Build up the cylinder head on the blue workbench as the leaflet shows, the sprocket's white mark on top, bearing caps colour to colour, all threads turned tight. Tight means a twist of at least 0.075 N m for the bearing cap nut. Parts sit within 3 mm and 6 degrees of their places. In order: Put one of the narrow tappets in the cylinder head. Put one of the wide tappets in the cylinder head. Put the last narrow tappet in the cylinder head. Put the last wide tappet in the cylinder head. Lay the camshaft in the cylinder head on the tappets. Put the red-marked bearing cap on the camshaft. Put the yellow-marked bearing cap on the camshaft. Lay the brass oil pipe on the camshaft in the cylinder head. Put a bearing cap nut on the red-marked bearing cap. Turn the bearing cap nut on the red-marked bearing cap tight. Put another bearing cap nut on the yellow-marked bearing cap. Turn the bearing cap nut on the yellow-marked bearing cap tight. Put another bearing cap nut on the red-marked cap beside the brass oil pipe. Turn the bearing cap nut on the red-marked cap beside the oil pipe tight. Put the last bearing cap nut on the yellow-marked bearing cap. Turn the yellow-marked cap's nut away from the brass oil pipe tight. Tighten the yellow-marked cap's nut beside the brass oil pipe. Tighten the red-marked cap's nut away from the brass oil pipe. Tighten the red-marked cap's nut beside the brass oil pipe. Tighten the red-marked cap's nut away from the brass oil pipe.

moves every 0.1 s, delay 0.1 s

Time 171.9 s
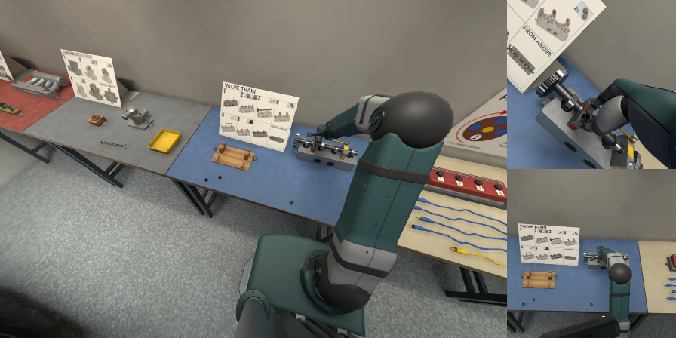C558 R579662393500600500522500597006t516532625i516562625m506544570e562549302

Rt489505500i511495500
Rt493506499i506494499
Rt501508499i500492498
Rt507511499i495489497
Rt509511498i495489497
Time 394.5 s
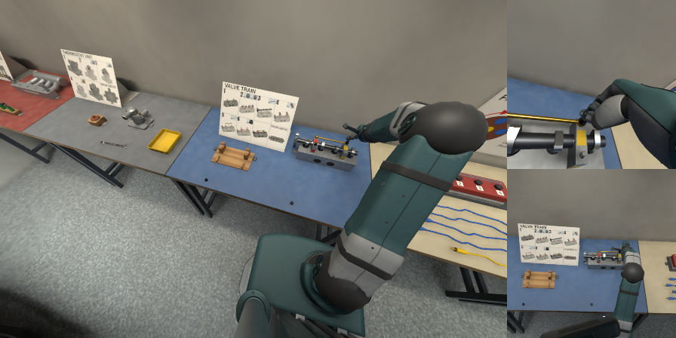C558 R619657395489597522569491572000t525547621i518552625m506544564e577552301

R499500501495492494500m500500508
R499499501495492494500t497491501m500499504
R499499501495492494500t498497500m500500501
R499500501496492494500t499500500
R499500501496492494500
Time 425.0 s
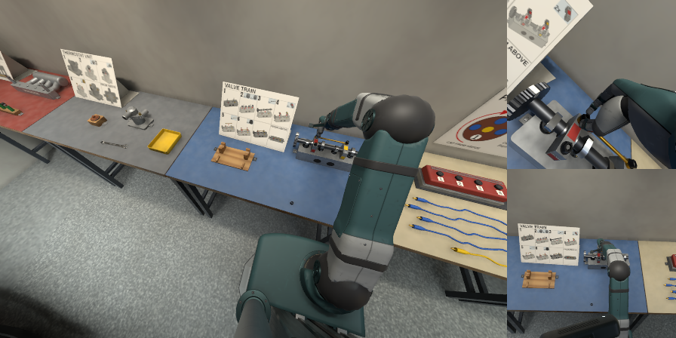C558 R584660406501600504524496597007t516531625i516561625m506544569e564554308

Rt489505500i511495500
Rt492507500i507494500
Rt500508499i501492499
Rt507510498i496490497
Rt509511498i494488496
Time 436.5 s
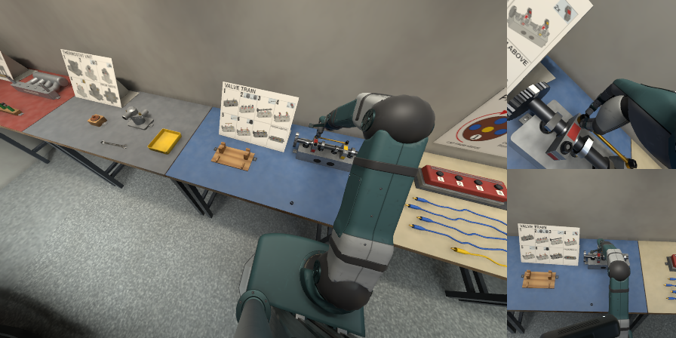C558 R584660406501600504524496597004t516532625i516559625m506544569e564554308

Rt491500500i507500500
Rt488504500i511496500
Rt489506500i509495500
Rt497507499i504493499
Rt504510499i497491498
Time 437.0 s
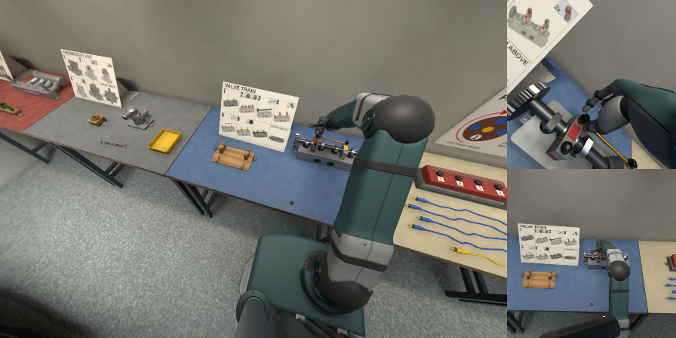C558 R584660406501600504524496597003t505533625i527558625m506544569e564554308

Rt509511498i494489497
Rt510507499
Rt510506499i497493498
Ri497493497
Rt510508497
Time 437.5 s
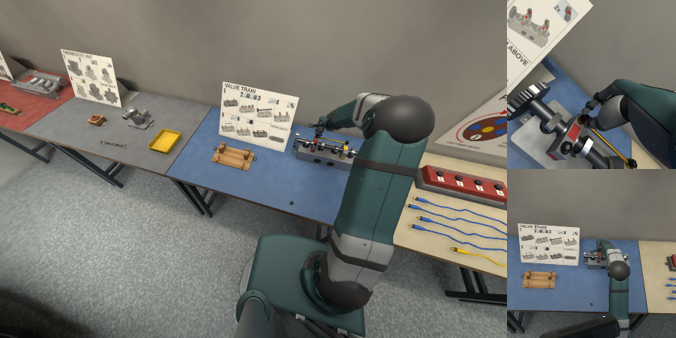C558 R584660406501600504524496597000t507538625i524554625m506544569e564554308

Ri496492496
Rt510510497
Rt509510497i496491496
Rt509511496
Rt508512496
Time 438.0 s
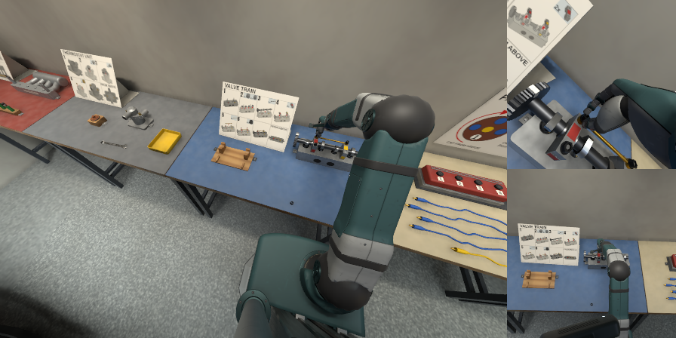C558 R584660406501600504524496597000t511535625i519556625m506544569e564554308

Rt504500500i499501500
R500500500t503498500i499503500
Rt502496499i499505499
Rt499497499i501504499
Rt494499500i505502500
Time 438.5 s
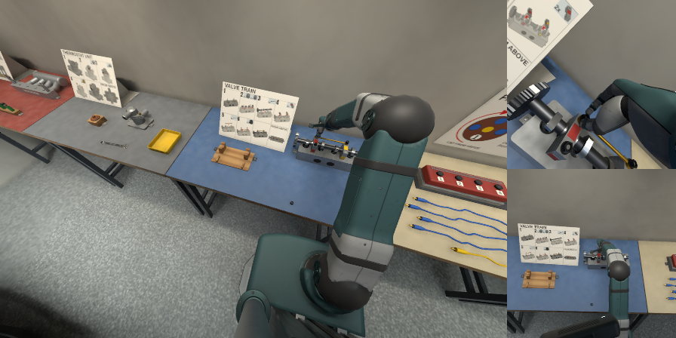C558 R584660406501600504524496597005t516532625i516559625m506544569e564554308

Rt489502500i509498500
Rt489505500i510495500
Rt494507500i506494500
Rt501509499i500492499
Rt507511499i495489498
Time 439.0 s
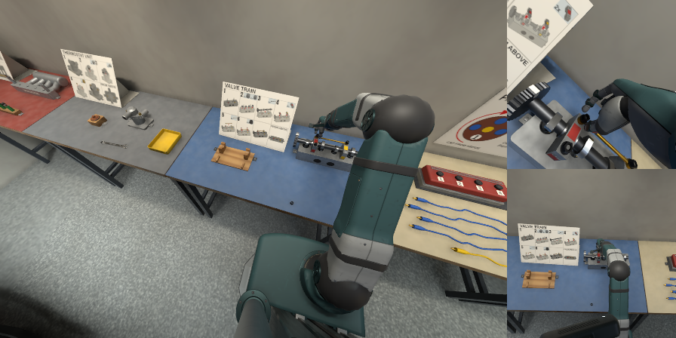C558 R584660406501600504524496597002t504534625i527557625m506544569e564554308

Rt509511498i494489496
R500500500t510506499i496493497
Ri497493497
Rt510507498
Rt510508498i497492497
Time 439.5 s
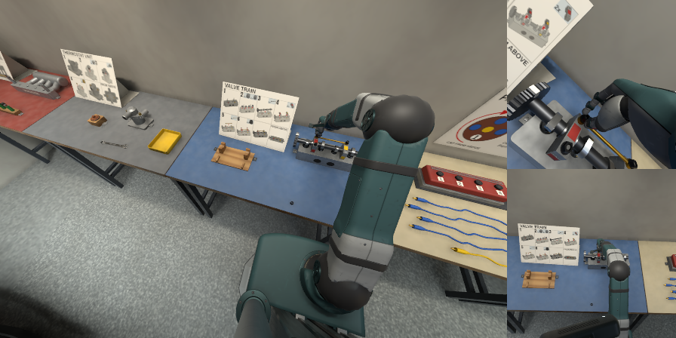C558 R584660406501600504524496597000t507537625i523554625m506544569e564554308

Rt510509497i497492496
Ri496491496
Rt510511496
hold
hold
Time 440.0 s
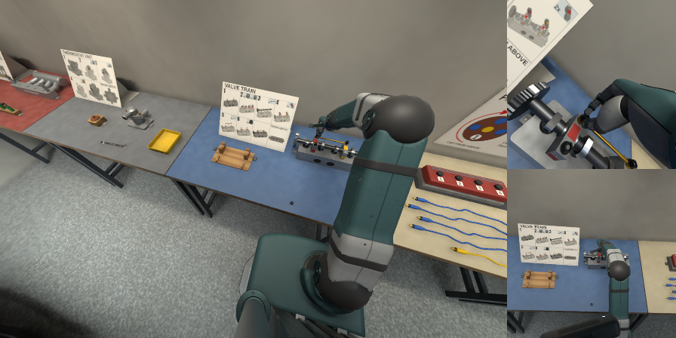C558 R584660406501600504524496597001t512534625i518556625m506544569e564554308

Rt503499500i498502500
Rt502496500i498505500
Ri499505500
Rt497498500i504503500
Rt491501500i508500500
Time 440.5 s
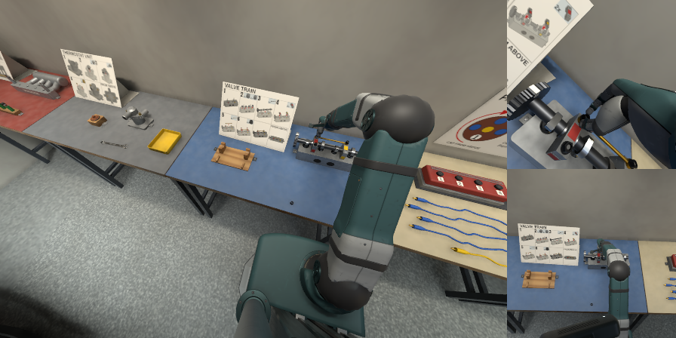C558 R584660406501600504524496597006t516531625i516560625m506544569e564554308

Rt488504500i510496500
Rt491506499i508494499
Rt498507499i503493499
Rt505510499i497491498
Rt509511499i494489497
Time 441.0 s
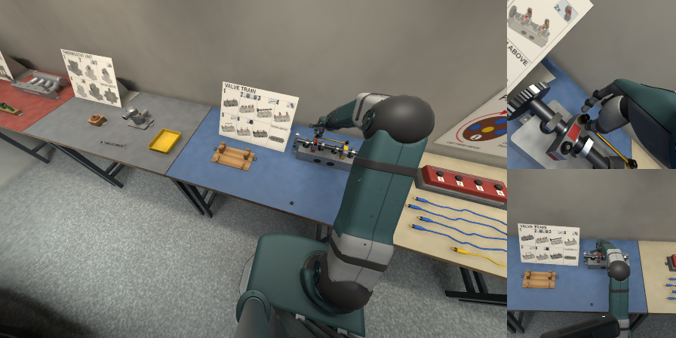C558 R584660406501600504524496597000t504536624i527556625m506544569e564554308

Rt510507500i495492498
Rt510506499i497493498
Rt510507498i497493497
hold
Rt509509497i496492496
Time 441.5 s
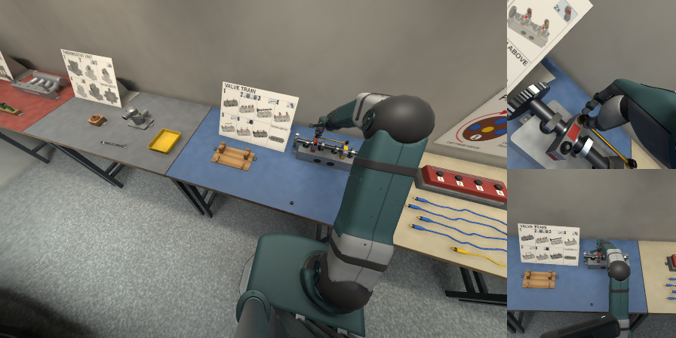C558 R584660406501600504524496597000t509537625i523554626m506544569e564554308

Rt509510496
Rt510511496i497491496
Ri498490496
hold
Rt503500500i498501500
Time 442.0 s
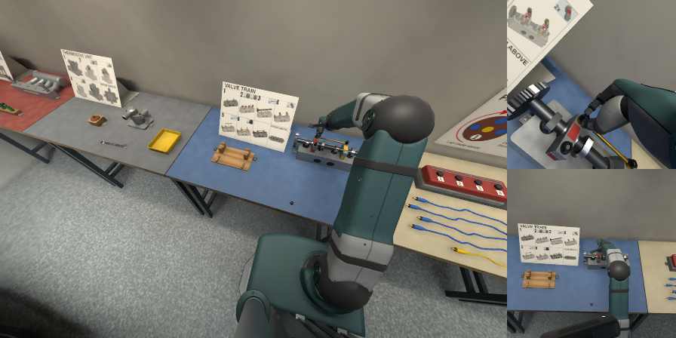C558 R584660406501600504524496597001t513534625i518557625m506544569e564554308

Rt503497500i499504500
Rt502496500i499505500
Rt499497499i502504499
Rt493500500i507501500
Rt489503500i510497500
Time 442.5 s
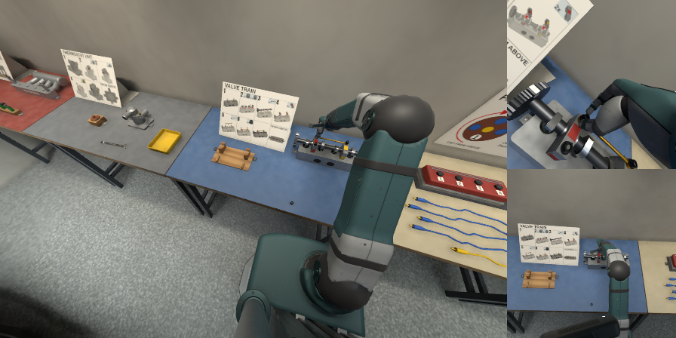C558 R584660406501600504524496597007t516530625i516561625m506544569e564554308

Rt489506500i510495500
Rt495507499i505494499
Rt502509499i498492498
Rt508511498i494489497
Rt509510498i494489497
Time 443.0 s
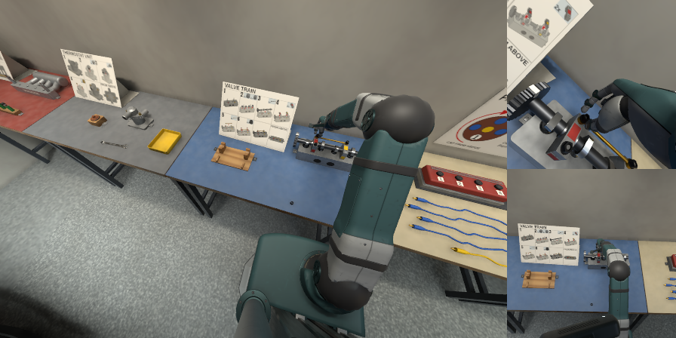C558 R584660406501600504524496597000t505537624i527555624m506544569e564554308

Rt510506499i497493498
Ri497493497
Rt510507498
R500501500i497492496
Rt509510497i496492496
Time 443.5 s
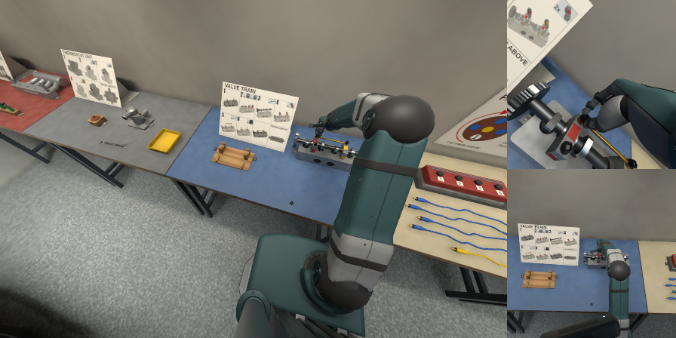C558 R584660406501600504524496597000t509536625i523554625m506544569e564554308

Rt509510496i496491496
Rt510511496
hold
hold
Rt503498500i499503500
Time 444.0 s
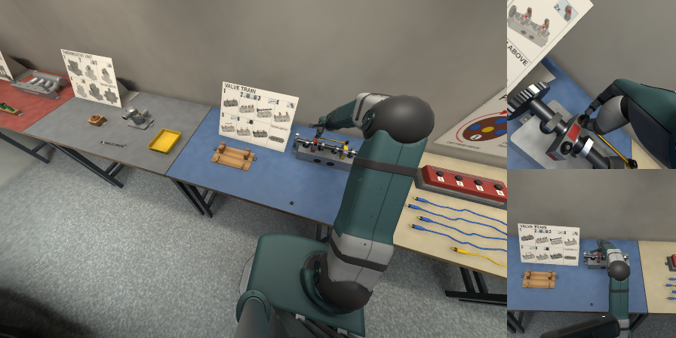C558 R584660406501600504524496597001t514534625i517556625m506544569e564554308

Rt502496500i498506500
Rt501496500i500505500
Rt495498500i504503500
Rt490502500i509499500
Rt488505500i510495500
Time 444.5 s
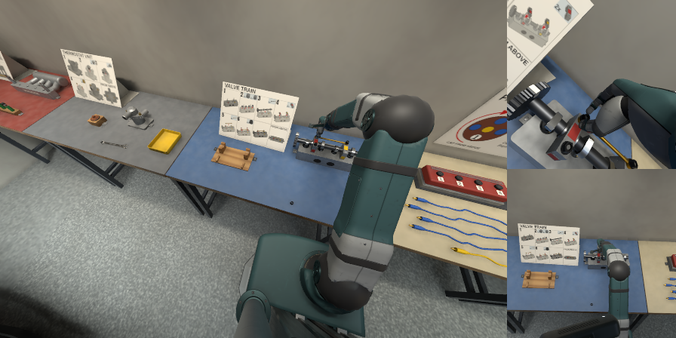C558 R584660406501600504524496597008t515530625i517562625m506544569e564554308

Rt492507500i507494500
Rt500508499i501492499
Rt507510499i496490498
Rt510511498i495489497
Rt510507499i496493498
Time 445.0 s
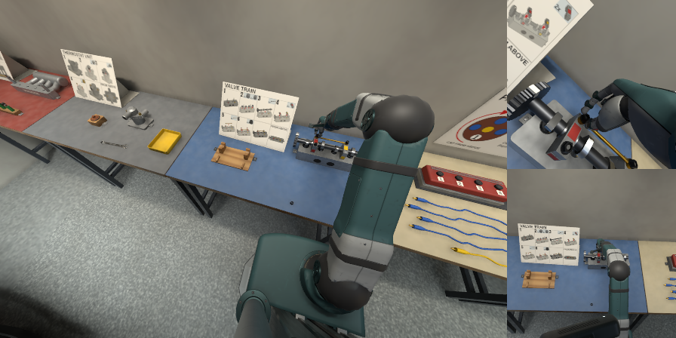C558 R584660406501600504524496597000t506538624i526553625m506544569e564554308

hold
Rt510507498i496493496
hold
Rt510509497i496492496
Rt510510496
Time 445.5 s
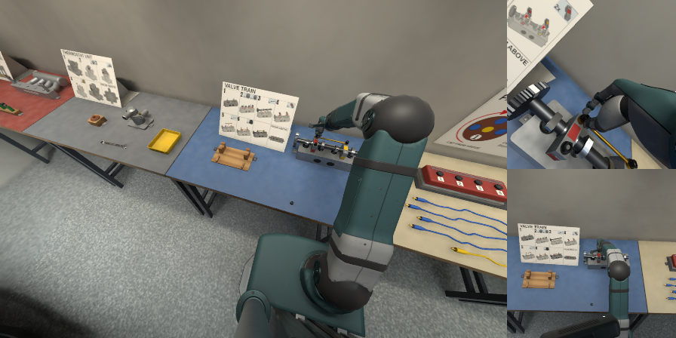C558 R584660406501600504524496597000t509536625i522555625m506544569e564554308

Ri497491496
Rt509512496i498490496
hold
Rt503499500i498502500
Rt502496500i499505500
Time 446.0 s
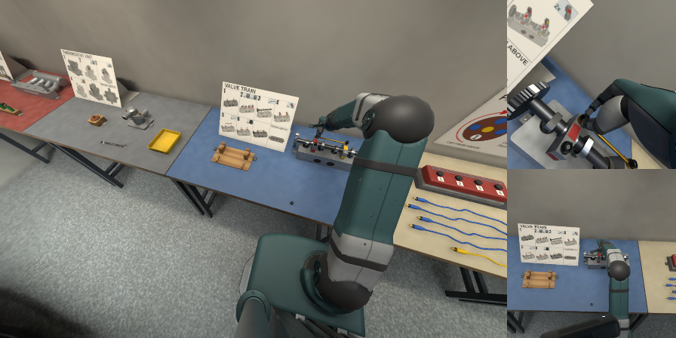C558 R584660406501600504524496597001t514534625i516557625m506544569e564554308

hold
Rt498498500i503503500
Rt492501500i508500500
Rt489504500i511497500
Rt489506500i509495500
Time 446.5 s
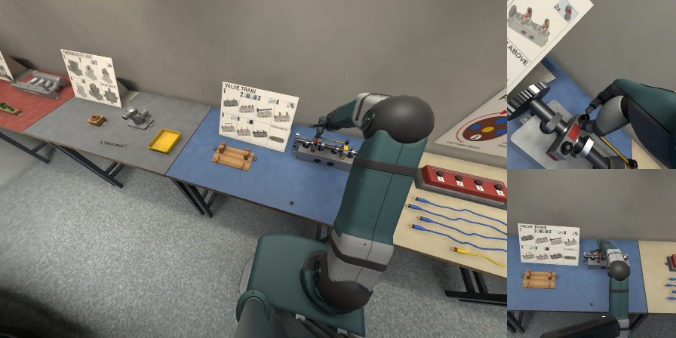C558 R584660406501600504524496597007t513530625i519561625m506544569e564554308

Rt496507499i503494499
Rt504509499i497491498
Rt509511498i494488497
Rt511507499i496492498
Ri497493498
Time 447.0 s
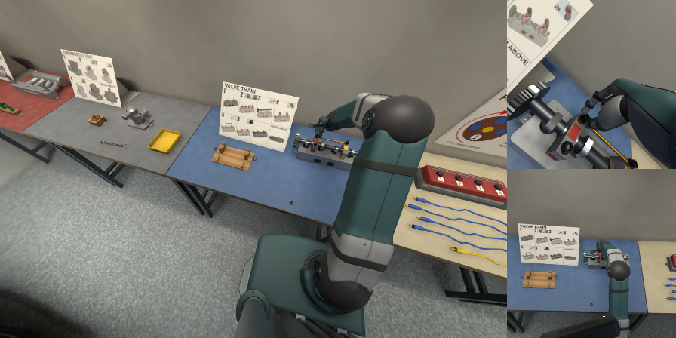C558 R584660406501600504524496597000t506539624i525553625m506544569e564554308

Ri497493497
Rt509508498
Rt510508497i496492496
Rt510509497i496492496
Rt510510496i496491496
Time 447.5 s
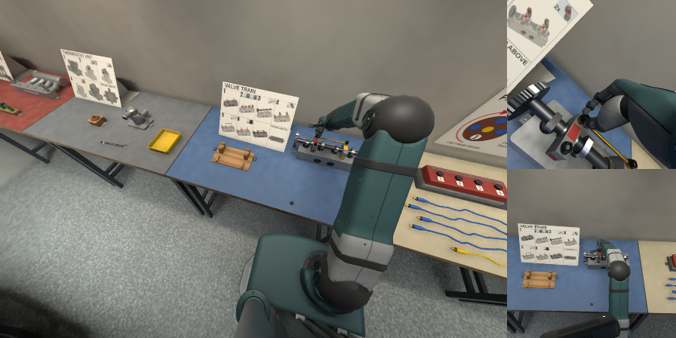C558 R584660407501600504524496597000t509536625i522555625m506544569e564554308

Rt509511496
hold
Rt504500500i498501500
Rt503498500i498504500
Rt503496500i499505500
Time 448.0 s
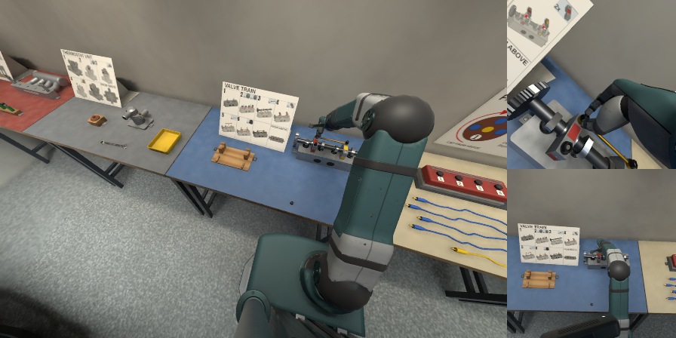C558 R584660406501600504524496597002t514533625i517557625m506544569e564554308

Rt500497500i501504500
Rt495499500i506502500
Rt490503500i510498500
Rt488506500i510495500
Rt493507499i506494499
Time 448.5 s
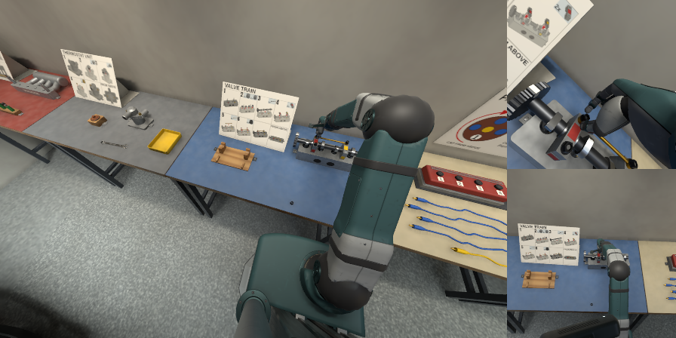C558 R584660406501600504524496597007t511531625i522561625m506544569e564554308

Rt501508499i500492498
Rt507510498i495489497
Rt509511498i494489497
Rt510506499i496493498
Rt510506499
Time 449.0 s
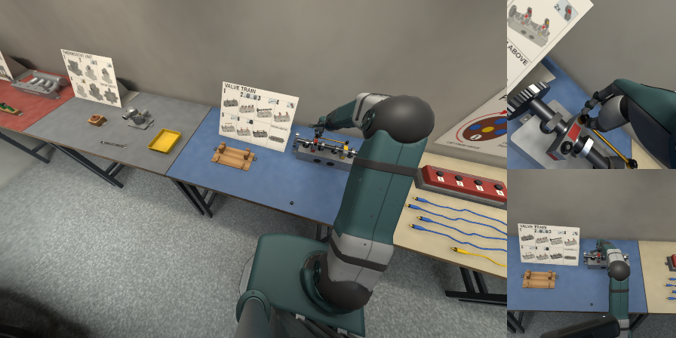C558 R584660406501600504524496597000t506539624i525553625m506544569e564554308

Rt510507498i497493497
Rt510508497i496493496
Rt510509497i496492496
Rt510510497i497491496
Ri497490496
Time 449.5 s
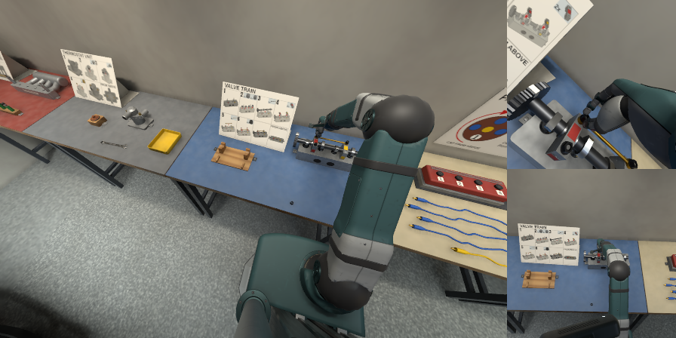C558 R584660406501600504524496597000t510535624i521555625m506544569e564554308

Rt508512496
hold
Rt503499499i499502500
Rt502496500i499505500
Rt501496500i500505500
